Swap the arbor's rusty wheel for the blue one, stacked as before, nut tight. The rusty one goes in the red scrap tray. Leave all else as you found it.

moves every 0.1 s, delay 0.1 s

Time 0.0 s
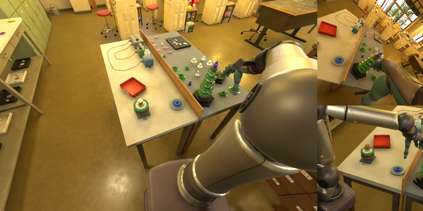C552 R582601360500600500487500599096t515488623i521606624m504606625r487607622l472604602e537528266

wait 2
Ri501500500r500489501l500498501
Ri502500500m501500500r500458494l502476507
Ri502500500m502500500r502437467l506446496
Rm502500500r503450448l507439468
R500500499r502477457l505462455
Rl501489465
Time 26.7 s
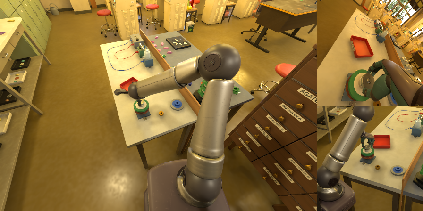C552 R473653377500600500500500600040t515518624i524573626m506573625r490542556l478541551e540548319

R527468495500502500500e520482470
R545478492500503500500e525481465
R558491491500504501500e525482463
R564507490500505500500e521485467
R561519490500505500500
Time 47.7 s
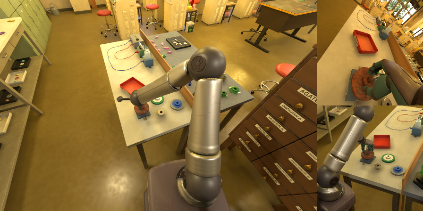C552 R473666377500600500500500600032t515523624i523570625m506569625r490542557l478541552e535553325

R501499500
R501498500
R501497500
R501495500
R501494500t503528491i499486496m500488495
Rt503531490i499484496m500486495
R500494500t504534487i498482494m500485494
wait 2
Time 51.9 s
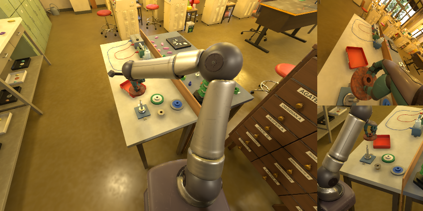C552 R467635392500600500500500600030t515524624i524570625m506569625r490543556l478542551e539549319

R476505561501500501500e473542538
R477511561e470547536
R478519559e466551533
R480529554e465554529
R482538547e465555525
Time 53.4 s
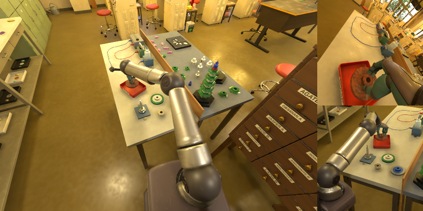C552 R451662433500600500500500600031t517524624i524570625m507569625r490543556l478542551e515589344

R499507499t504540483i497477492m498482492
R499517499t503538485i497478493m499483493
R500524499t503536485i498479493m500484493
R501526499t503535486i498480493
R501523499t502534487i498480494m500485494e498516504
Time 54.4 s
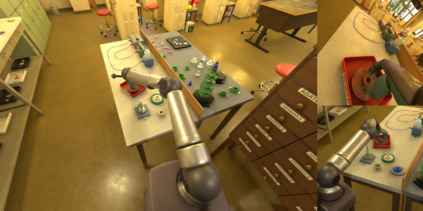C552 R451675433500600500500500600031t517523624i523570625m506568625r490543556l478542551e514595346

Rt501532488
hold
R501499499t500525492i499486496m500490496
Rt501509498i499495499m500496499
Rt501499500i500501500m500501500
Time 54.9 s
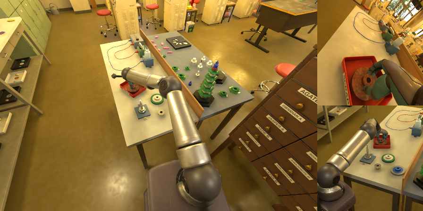C552 R451675433500600500500500600031t516523624i524570625m506569625r490543556l478542551e514595346

Rt501497500i500503500m500503500
Rt501496500i500505500m500505500
Rt500493500i500508500m500508500r500500503l501498503
Rt499495500i500504500m500505500r500499504l500499503
Rt499498500i500501500r500498507l500499504
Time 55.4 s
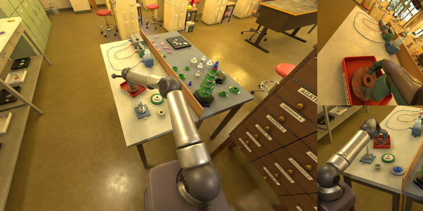C552 R451675433500600500500500600045t516516624i523578625m506576625r490542558l478541553e514595346

R501498499t499498500i500501500m500502500r500499504
R501492499t499499500r500501503l501498504
R501484499r500500502
R505471497500499500500l501499503
R512462493r500500502
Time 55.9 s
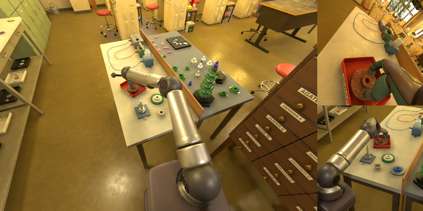C552 R451672433500600500500500600050t515514624i524579625m506579625r490541564l479539558e514594345

R529464486500498500500r500500502
R546474478500497500500r500499501l500500501e548457492
R558487472500496500500r500499501e557458488
R562494469500496500500e557461484
R562498468500496500500e552465481
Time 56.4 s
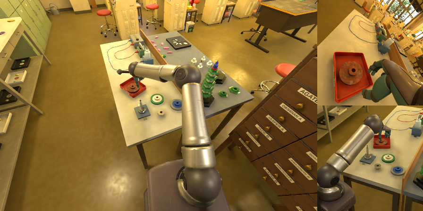C552 R466661426500600501496499600050t515514624i524579625m506579625r490540566l479539560e528578342

R562499468499496500500
R563499469499496500500
R563500469499496500500
R563499469499495500500e543476471
R562500469500495500500e542479469
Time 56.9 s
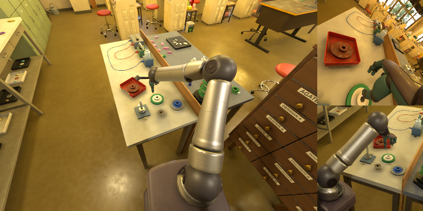C552 R493661413500600501490499599050t515514624i524579625m506579625r490540566l479539560e549563332

R562499469500495500500e540481468
R562500469500496500500e536482466
R562500469499496500500e534484465
R561502469499497500500e533488466
R554509473499497500500
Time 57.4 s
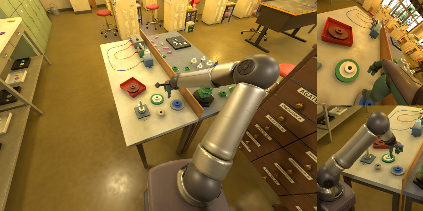C552 R520661399500600500483500599050t515514624i524579625m506579625r490540566l479539560e566554317

R544516478500497500500
R528521485
R514520492
R504514496
R501507499
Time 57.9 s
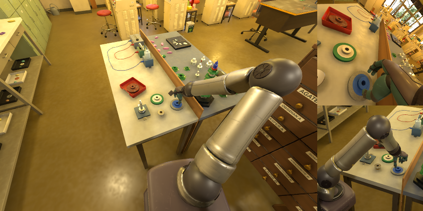C552 R534668392500600500480500598050t515514624i524579625m506579625r490540566l479539560e573553311

hold
hold
hold
R500503499t500504500i500498500m500499500
R500506499t501513498i500494499m500495499r500500498l500500498
R500512499t500506500i500497500m500497500r500500499l500500499
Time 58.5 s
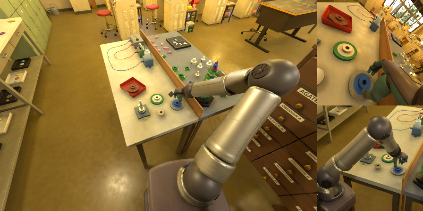C552 R534670392500600500480500598047t515516624i524578625m506578625r490540566l479539560e574554312

R500516499t500497501i500500501m500500501r499500500l501500500
R500515499i500502501r500500501l500500501
R500512499r500500501l500500501
hold
R500503499
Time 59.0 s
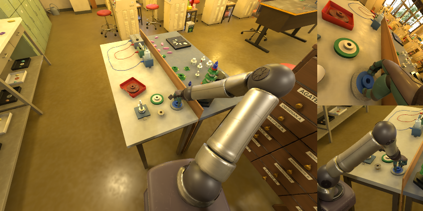C552 R534676392500600500480500598046t515516625i524577626m506577626r490540566l479539560e578560315

hold
Rt500507500i500494500m500495500
hold
Ri500494500m500494500
Rt500501500i500494500m500494500
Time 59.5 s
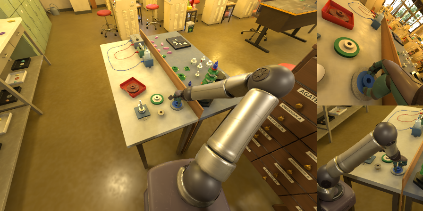C552 R534676392500600500480500598036t515521625i524572626m506573626r490540566l479539560e579561315

Ri500499500m500497500
Rt501512497i499494498m500496498r500500499l500500499
Rt502525493i499491497m500492496r500500497l501500497
Rt503532490i499486496m500488495
Rt502529490m500487495r500500497l501501497
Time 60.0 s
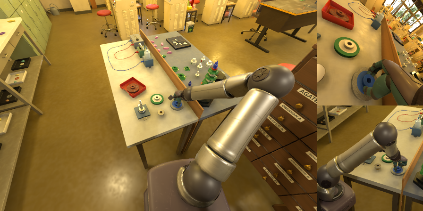C552 R534676392500600500480500598032t515523624i524570625m506571625r490540564l479539558e579561315

Rt502529491i498485496m500486495r500500497l501501497
Rr500500497
Rr500500497l500500498
hold
Rr500501497l500500498
hold
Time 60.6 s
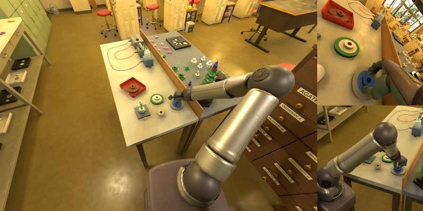C552 R534676392500600500480500598032t515524624i524570625m506571625r490540559l479540554e579561315

hold
Rt504529490r499501499l500501499
hold
hold
R499493498r500501499l500501499
R499486498
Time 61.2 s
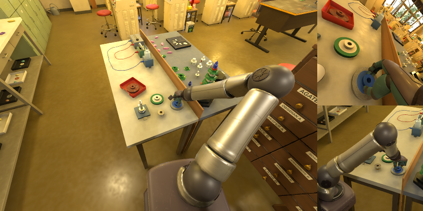C552 R534676392500600500480500598031t516524624i524570625m506571625r490542557l478541552e579561315

R499472499
R498460499500501500500e474467480
R492447498500503500500e480468472
R485442496500504500500e490474469
R475442492500504500500e491478471
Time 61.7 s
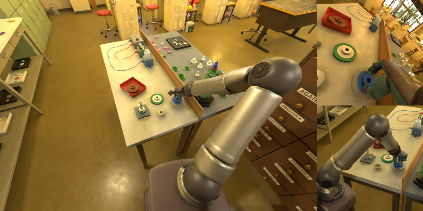C552 R534664392500600500481500598031t516524624i524570625m506571625r490542556l478542551e571551309

R465447490500504500500e485479476
R455456488500504500500e476480483
R448464486500505500500e470482489
R443474485500505500500e466486495
R440481484500505500500e466490501
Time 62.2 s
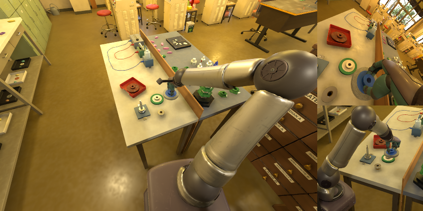C552 R518643388500600500488500599031t516524624i524570625m506571625r490542556l478542551e563541299

R438489484500505500500
R438493484500505501500
R438497484500505501500
R439498484500504500500e471505519
R444501485500504500500e473508522
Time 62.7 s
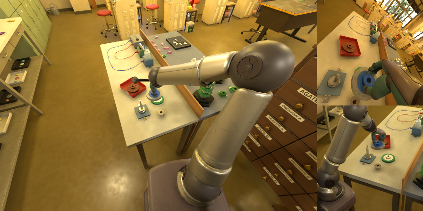C552 R492638382500600500495500600031t516524624i524570625m506571625r490542556l478542551e549538301

R453505487500503500500e476510521
R468509491
R483511494
R494508498
R500504499
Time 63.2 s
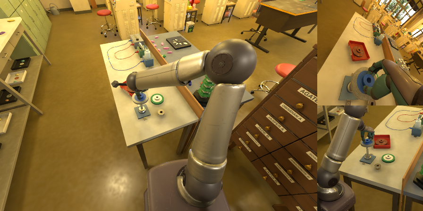C552 R473641377500600500499500600031t516524624i524570625m506571625r490542556l478542551e539541309

hold
hold
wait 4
R502498500
hold
Rt502528491r500501499
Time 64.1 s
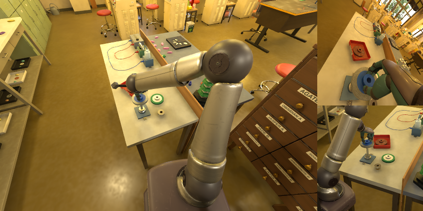C552 R473642377500600500499500600031t516524624i524570625m506571625r490542556l478542551e539542310

hold
hold
R501503498
R501508497
R501513497
R501516498
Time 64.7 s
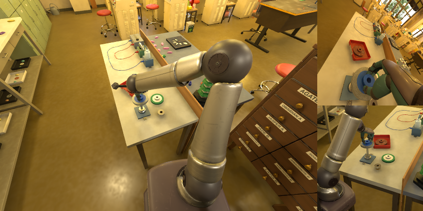C552 R473644377500600500499500600031t516524624i524570625m506571625r490543556l478542551e539542311

R501519499
R500522499
R501525499e494512517
R501529499
R501531499
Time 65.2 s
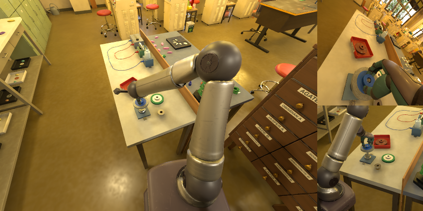C552 R473653377500600500499500600031t516524624i524570625m506571625r490543556l478542551e536545315

R501530499
R501524498
R501517498
hold
R501503499
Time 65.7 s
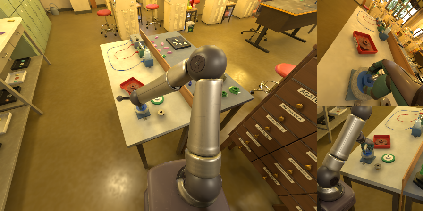C552 R473665377500600500499500600031t516524624i524570625m506571625r490543556l478542551e533551322

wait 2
R501500499t502522494i498488497m500490497
Rt500507498i499496499m500496499
Rt500499500i500501500m500501500
Rt500497500i500503500m500503500
Rt500495500i500505500m500505500
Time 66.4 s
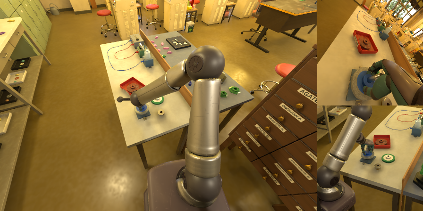C552 R473666377500600500499500600035t515522624i524571625m506572625r490543556l478542551e533551323

Rt500492500i500507500m500507500r500498504l500498504
Ri500505500m500504500r500499503l500499503
Rt500494500i500502500r500498507l501498506
R501498500t500495500i499502500m500503500r500499504
R501494500t500497500l500500503
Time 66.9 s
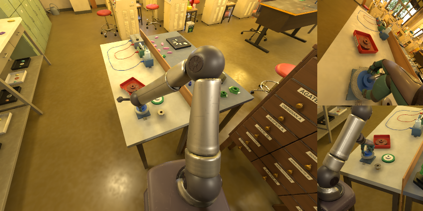C552 R473666377500600500499500600049t515514624i524578625m506578625r490541561l478540556e533552323

R501486500t500501500m500503500r500500502l500500502
R501474499m500499500r500500502
R501462499r500500502e511484481
R502451500500501500500r500500502l501500501e514481475
R506446504e516481473
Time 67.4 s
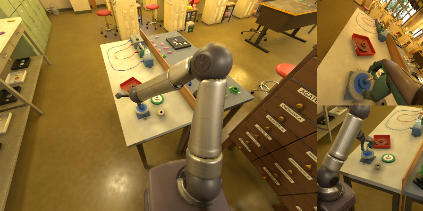C552 R473657377500600500500500600051t515514624i523579625m506579625r490540564l478539559e534548319

R516454516500502500500e518487479
R528469530500502500500
R538489541500503500500
R541502545500504500500
R541514544500504500500
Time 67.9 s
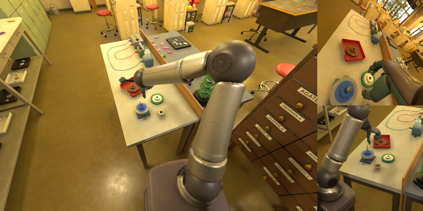C552 R480642385500600500502500600051t515514624i523579625m506579625r490540566l479539559e542543312

R539524541500504500500
R534536535500504500500e510524528
R528544528501504500500e505526530
R519547519501504500500e500526528
R511544511
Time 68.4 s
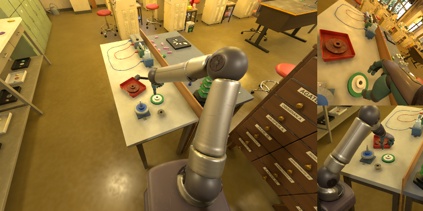C552 R497656403500600500509500600051t515514624i523579625m506579625r490540566l479539559e547552322

R505535504
R502524501
R501513499
R501506499500501500500
hold
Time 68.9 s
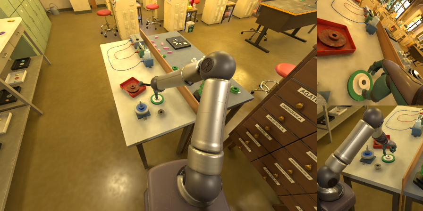C552 R499669405500600500511500599051t515514624i523579625m506579625r490540566l479539559e545559329

hold
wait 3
R499502499t500503500i500498500m500499500
R498505499t500513499i500494500m500494499r500500499l500500499
R498512499t500505500i500497500m500498500r499500500l500499500
R500516500t501514498i500492499m500492499r500500498l500500498
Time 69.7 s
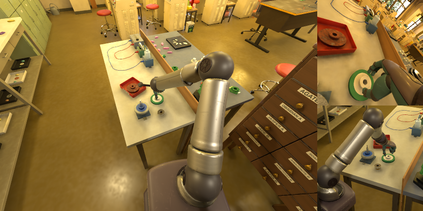C552 R498670405500600500511500599040t515521624i523576625m506576625r490540565l479539559e544559330

R501516500t500495501i500502500m500502501r500500501l500500501
R501512500
Rt499490501
Rt500499500i500495500m500495500
R500500499t500501500i500495500
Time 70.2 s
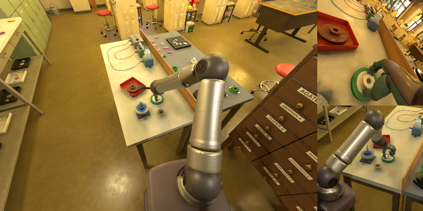C552 R498676406500600500511500599045t515517625i523577625m506577626r490540566l479539560e543562332

Ri500495500
Ri500495500m500495500
Ri500495500m500495500
Rt500501500i500499500m500499500
Rt500512498i500496499m500496498r500500499l500500499
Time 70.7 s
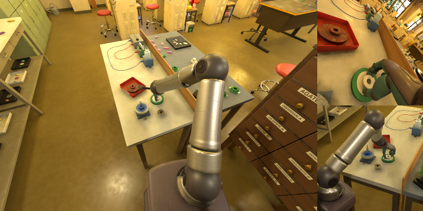C552 R498676405500600500511500599036t515518625i524569626m506569626r490540566l479539560e543562332

Rt502523494i499492497m500492496r500500497l501500497
Rt502530491i499487496m499487495
Rr500500497l501501497
Ri498485496m499485495r500500497l501500497
hold
Rr500500497l500500498
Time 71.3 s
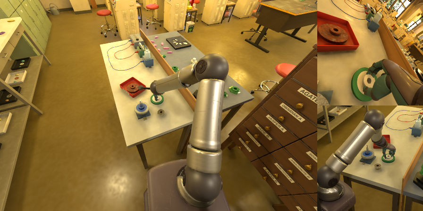C552 R498676405500600500511500599032t515522624i524568625m505569625r490540561l479539555e543563332

hold
Rt502528492r500501497l500500498
hold
R501496499r500501498l500501498
R501490499
R501480499
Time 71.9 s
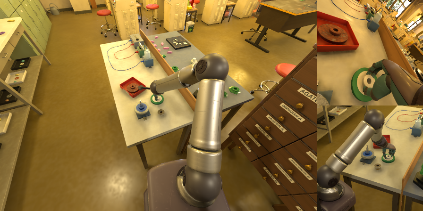C552 R498675405500600500511500599032t515522624i524568625m505568625r490541557l479540552e543562332

R500468499500499500500r499501499l500501499e508485487
R498455497500498500500e510480481
R495445493500497500500e511475476
R489441487500497500500e508473472
R483442480500496500500
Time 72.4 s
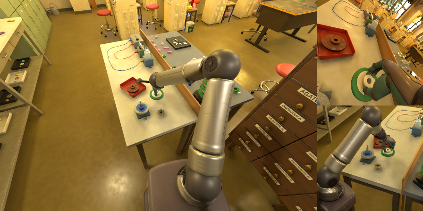C552 R497659404500600500509500600031t515522624i524568625m505568625r490542556l478541551e546556326

R476449472500496500500
R470458465500496500500
R465468459500496500500
R461478456500496501500e487485480
R462488457e487490486
